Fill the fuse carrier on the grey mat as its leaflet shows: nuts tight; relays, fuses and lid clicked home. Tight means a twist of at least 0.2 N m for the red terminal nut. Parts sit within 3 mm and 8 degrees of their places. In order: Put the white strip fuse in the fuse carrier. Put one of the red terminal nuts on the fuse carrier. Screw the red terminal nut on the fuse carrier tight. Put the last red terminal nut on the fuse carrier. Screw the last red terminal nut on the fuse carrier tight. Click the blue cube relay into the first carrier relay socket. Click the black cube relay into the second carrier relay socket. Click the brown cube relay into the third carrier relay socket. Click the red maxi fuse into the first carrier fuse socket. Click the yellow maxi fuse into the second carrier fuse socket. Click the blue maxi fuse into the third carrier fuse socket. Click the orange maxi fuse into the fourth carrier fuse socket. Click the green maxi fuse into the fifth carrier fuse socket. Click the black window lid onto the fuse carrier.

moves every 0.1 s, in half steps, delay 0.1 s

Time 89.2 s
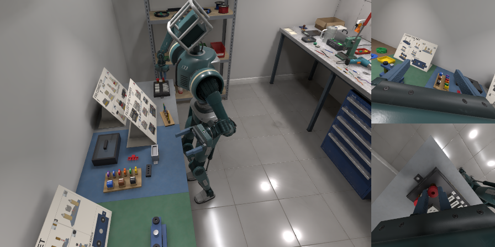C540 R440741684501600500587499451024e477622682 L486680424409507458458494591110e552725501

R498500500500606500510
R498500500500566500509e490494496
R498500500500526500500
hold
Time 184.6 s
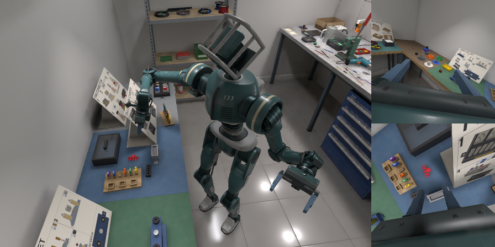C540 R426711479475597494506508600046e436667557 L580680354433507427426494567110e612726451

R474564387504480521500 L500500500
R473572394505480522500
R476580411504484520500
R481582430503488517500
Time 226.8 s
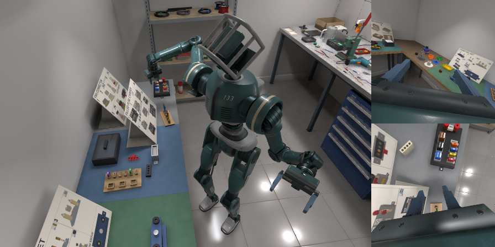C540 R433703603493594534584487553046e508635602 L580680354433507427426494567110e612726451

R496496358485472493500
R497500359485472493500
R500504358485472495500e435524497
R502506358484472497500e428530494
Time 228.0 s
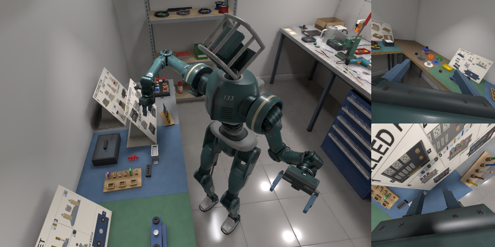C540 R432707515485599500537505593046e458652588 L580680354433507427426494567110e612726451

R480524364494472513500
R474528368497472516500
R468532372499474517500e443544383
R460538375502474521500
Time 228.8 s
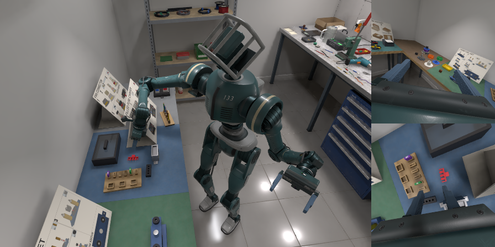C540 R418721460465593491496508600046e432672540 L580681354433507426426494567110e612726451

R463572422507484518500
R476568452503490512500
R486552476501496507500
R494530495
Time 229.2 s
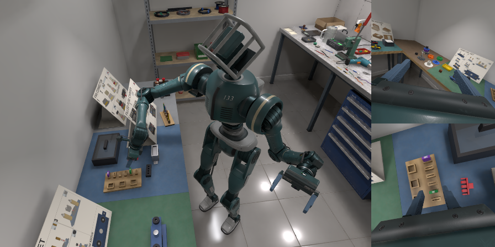C540 R411735443455589491484502599046e433679523 L580681354433507427426494567110e612726451

R496510500
hold
hold
hold
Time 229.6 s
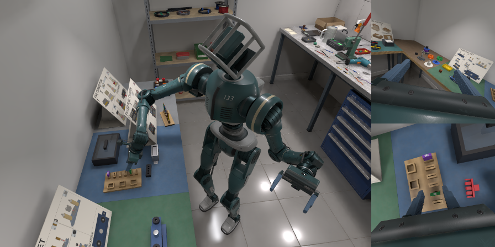C540 R410739443454588491484502599046e434681522 L580680354433507427426494567110e612726451

hold
R504522500502500501500
R508542501504500502500
R508550501e507514490
R502542501
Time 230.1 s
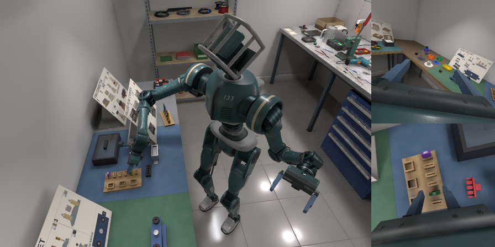C540 R411743443454588492484500599046e434682521 L580680354433507427426494567110e612726451

R500524500
hold
hold
R500500500500500500474
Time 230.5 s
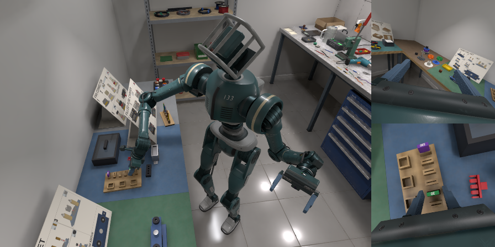C540 R412749443454588492484500599046e435684520 L580681354433507427426494567110e612726451

hold
hold
hold
hold
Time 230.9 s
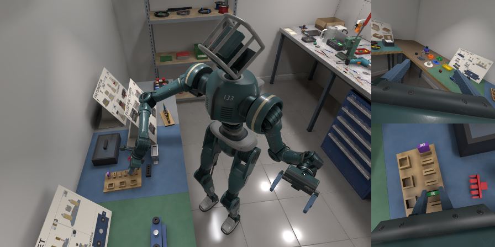C540 R411749443454588492484500599028e435684520 L580681354433507427426494567110e612726451

hold
R500500500500500500491
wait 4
R502480501
R503454503
R506428516499504497500
R511416534498510495500
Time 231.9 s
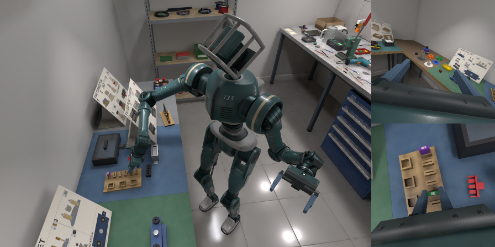C540 R412744443454588492484500599028e434682521 L580681354433507427426494567110e612726451

R522410558495516491500
R532410580495522487500
R537418598494528484500
R540428606494532484500
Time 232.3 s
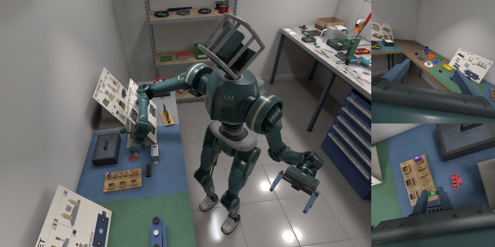C540 R416726454458591494494504600028e432675532 L580681354433507427426494567110e612726451

R542440613494534484500e511462597
R542446617496534485500e520458603
R537454624496534485500
R531462628498534486500
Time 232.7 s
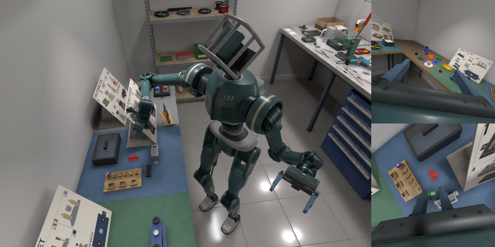C540 R425712477467594498518508598028e434667553 L580681354433507427426494567110e612726451

R524472631499536487500
R519480633499536488500
R514488635500534491500
R509492636501532492500
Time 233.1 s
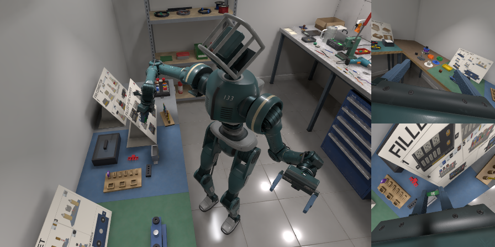C540 R430705504475597503543508590028e447657577 L580680354433507427426494567110e612726451

R505498636502532495500e619444586
R503504635502532495500e624448571
R499508635502530496500e619456551
R496510636503530497500e611462536
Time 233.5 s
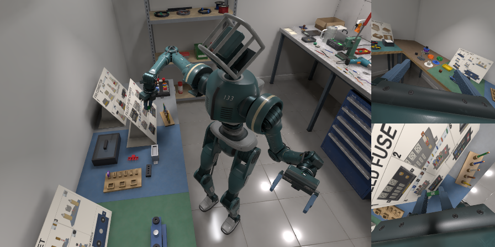C540 R432705533481598509563505578028e473645596 L580681354433507427426494567110e612726451

R494512635505530498500e595470523
R494514635505528498500e585478516
R496514636506526501500
R499514635506526501500
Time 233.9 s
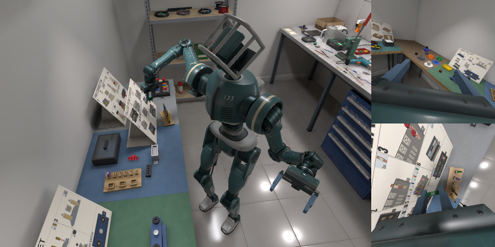C540 R431707561486598515578502562028e494639602 L580681354433507427426494567110e612726451

R501514634506526501500
R501514634508526501500e537496501
R503512635508524501500e530500500
R508512635510522502500e520504500
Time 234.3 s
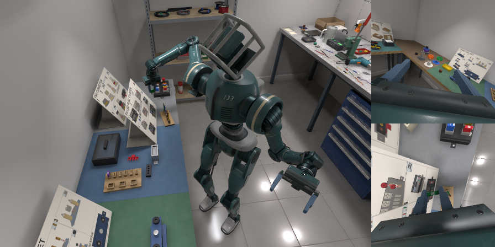C540 R431710590489597522589500547028e505636603 L580680354433507427426494567110e612726451

R512510635511522500500e517504501
R512510635510520502500e508506501 L500500500
R517510634512518503500e508508501
R521510634512516503500e505512502
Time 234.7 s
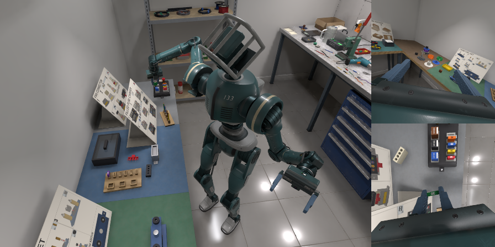C540 R433713619492595529595498532028e509637603 L580681354433507427426494567110e612726451

R523512631514516504500e498516504
R523518629514514504500e493524506
R522532626514512504500
R523548620512512503500
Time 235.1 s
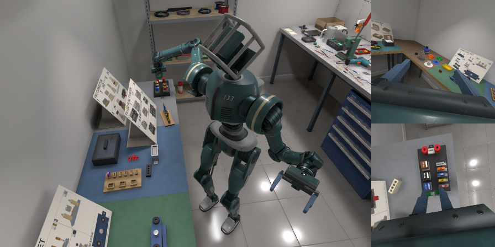C540 R438715647494592538598498521028e509641604 L580681354433507427426494567110e612726451

R518566598510510502500
R512576571507508503500
R504570539505504502500
R499554517
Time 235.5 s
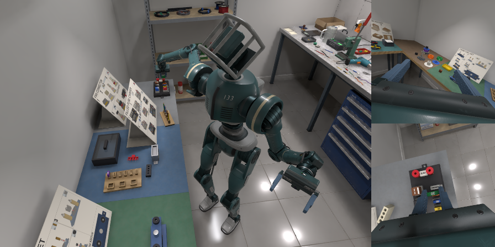C540 R443728668495589545599499513028e503650605 L580681354432507427426494567110e612726451

R497530503e489528500
Re500512500
hold
R498500499
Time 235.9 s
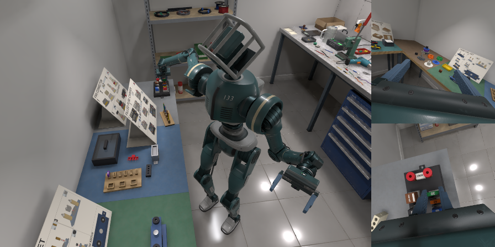C540 R443736671495589546599499512028e501656605 L580681354433507427426494567110e612726451

hold
hold
hold
R499504497
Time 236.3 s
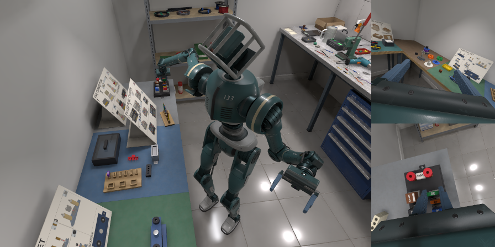C540 R443736671495589546599499512028e500656605 L580681354433507427426494567110e612726451

R498510499498500499500
R498512499
R500512500498502499500
R500510500
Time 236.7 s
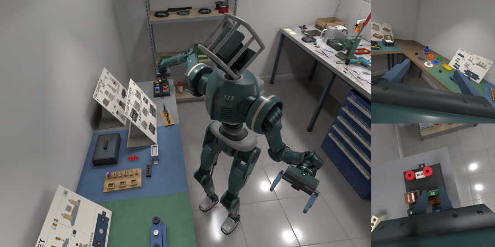C540 R442737670496589545599499512028e499657605 L580681354433507427426494567110e612726451

R500510500497500501500
R500512500
R502512501
R500510500
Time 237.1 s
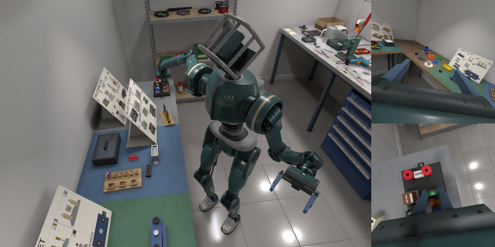C540 R443740670495590544599499512028e499659604 L580681354433507427426494567110e612726451

R500510500
R499512497
R499516497
R499518497
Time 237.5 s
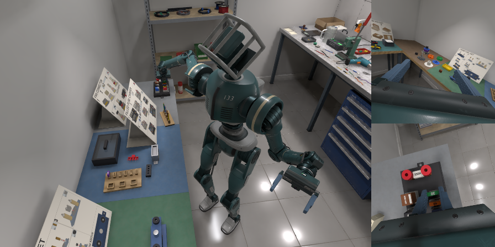C540 R443741671495589545599499512028e498660604 L580681354433507427426494567110e612726451

R499518497
R499522497498500499500
R499524497
R499526497
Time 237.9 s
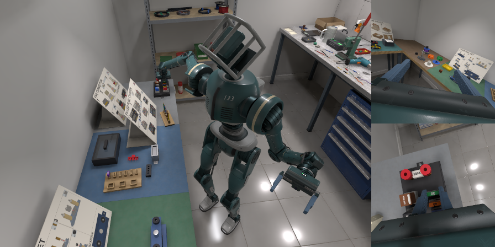C540 R443743671495589546599499512028e498660604 L580681354433507427426494567110e612726451

R499526497
R499530497
R499536497
R499540497
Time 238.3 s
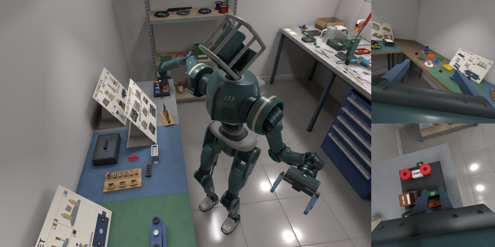C540 R443743671495588547599499512028e497661604 L581681354433507427426494567110e612726451

R497508503496500498500
R497508501
hold
hold
